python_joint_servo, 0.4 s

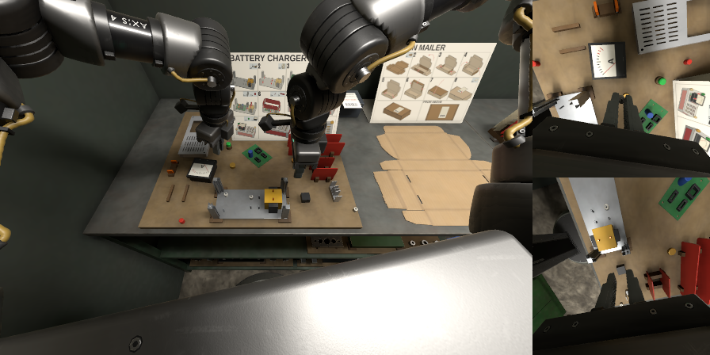R joints 126 21 -114 133 -60 18 121, 389 -149 167, 0 0 -100, 98 -20 0, 19. L joints 115 -2 -118 90 -70 19 54, 542 57 131, 11 14 -98, 82 -57 1, 10. Torso joints 719. Base. Head -11 55. Camera 121 -14 544, 56 -11 -82, -19 -98 0
right.servo_j([2.205, 0.366, -1.991, 2.315, -1.047, 0.319, 2.105])
right.gripper.move(0.019)
left.servo_j([2.014, -0.028, -2.059, 1.578, -1.222, 0.328, 0.945])
left.gripper.move(0.010)
torso.move(0.719)
base.move(0.000, 0.000, 0.000)
head.move(-0.192, 0.960)

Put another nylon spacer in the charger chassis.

right.servo_j([2.207, 0.367, -1.990, 2.315, -1.047, 0.321, 2.105])
left.servo_j([2.056, 0.000, -1.965, 1.951, -1.212, 0.347, 1.730])
left.gripper.move(0.000)
torso.move(0.718)
